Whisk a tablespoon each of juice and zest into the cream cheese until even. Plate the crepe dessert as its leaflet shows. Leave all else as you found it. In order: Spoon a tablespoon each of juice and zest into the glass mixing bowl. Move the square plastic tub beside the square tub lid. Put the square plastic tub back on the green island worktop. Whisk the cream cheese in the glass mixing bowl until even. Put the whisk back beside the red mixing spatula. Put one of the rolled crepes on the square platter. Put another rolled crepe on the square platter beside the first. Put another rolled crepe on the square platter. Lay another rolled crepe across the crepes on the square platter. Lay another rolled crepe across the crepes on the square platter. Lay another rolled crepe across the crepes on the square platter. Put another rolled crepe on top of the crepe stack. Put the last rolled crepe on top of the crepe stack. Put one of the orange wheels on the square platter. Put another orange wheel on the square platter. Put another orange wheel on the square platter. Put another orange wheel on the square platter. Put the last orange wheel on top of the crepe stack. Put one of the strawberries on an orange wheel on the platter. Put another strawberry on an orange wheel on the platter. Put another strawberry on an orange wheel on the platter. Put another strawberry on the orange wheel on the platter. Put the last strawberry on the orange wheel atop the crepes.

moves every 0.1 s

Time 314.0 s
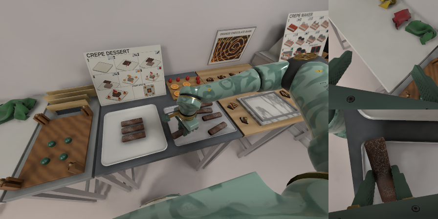C550 R523626319501600500452500588029e588546318 L331548239438564545558500581102e388555161 E485550

R440494508500463501500
R439494509500462501500
R439494509500461500500
R439494509500461501500
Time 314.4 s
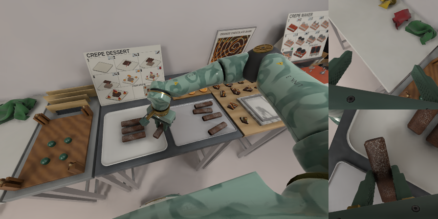C550 R495623324500600500410500544029e563543324 L331548239438564544558500581102e389555161 E485550

R439493509500461501500
R440494508500462501500
R444496508500465501500
R450501507500469501500
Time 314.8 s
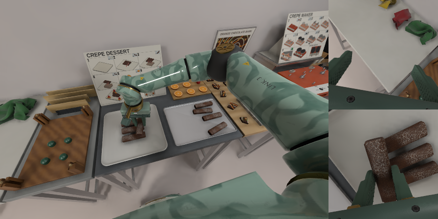C550 R470621327500600499400500492029e538542321 L331548239438564544558500581102e389555161 E485550

R467512505501481501500
R484523503
R496523502
R500517501
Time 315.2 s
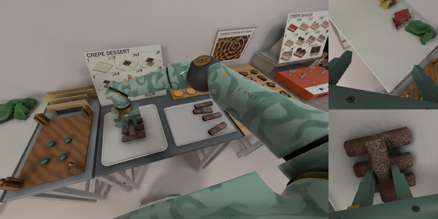C550 R460628329500600500403500475029e528548317 L331548239438564545558500581102e389555161 E485550

R501510500
R501503500500500500504
R501500500
hold
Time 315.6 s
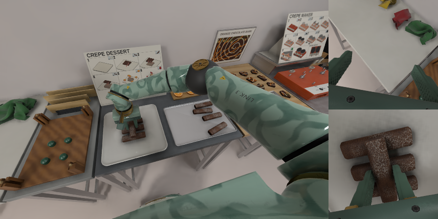C550 R461631329500600500403500475033e528549317 L331548239438564545558500581102e389556161 E485550

hold
hold
hold
hold
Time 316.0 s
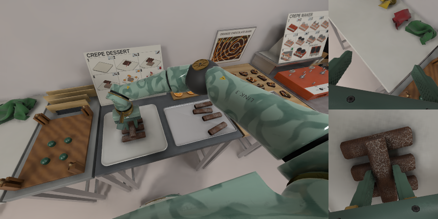C550 R461631329499600500403500475033e528549317 L331548239438564545558500581102e389556161 E485550

hold
hold
R500498500
R500488500
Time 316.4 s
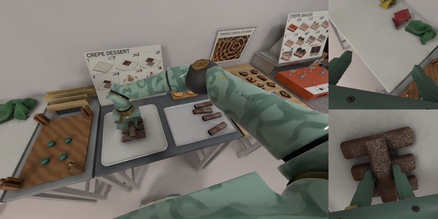C550 R461631329500600500403500475033e528549317 L331548239438564545558500581102e389556161 E485550

R504478501500502500500
R522478507500512500500
R541485512500523500503e542491516
R555491517500530500500
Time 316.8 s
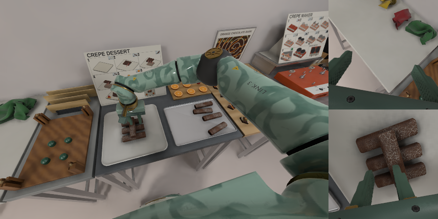C550 R469623332499600500400499491034e538544321 L331548239438564545558500581102e389556161 E485550

R558495518500531499500
R559496519500532499500
R559497518499533499500
R560497518500533499500
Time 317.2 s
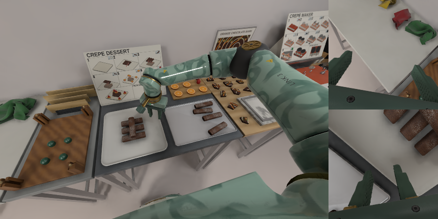C550 R493621339500600500407500537036e561542324 L331548239438564545558500581102e389555161 E485550

R560497519500533499503
R559496519500532500500
R558496518500532500500
R560496518500533499500
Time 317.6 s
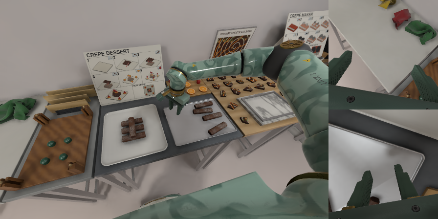C550 R515619346500600500429499571039e582541320 L331548239438564545558500581102e389555161 E485550

R559497518500532499503
R558497519500532500500
R555497517500530500500
R545497514500525499500
